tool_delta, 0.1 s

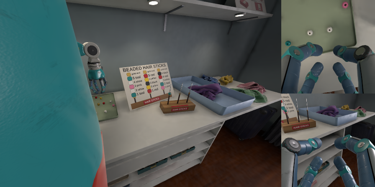R 223 260 13, 44 1 90, 64 70 -31, 30, tips 0 -22 123, 22 0 123, 0 21 123, -22 0 123. L -236 240 491, 0 100 1, 65 -1 76, 26, tips 0 19 123, 20 0 124, 0 -20 124, -20 0 123. Base. Head 58 28. Camera 407, 0 47 88, 100 0 0

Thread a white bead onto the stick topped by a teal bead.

R500500500500500500499t500500500i500500500m500500500r500500500 L500500555500500500501t500500500i500500500m500499500r500500500 B500500500
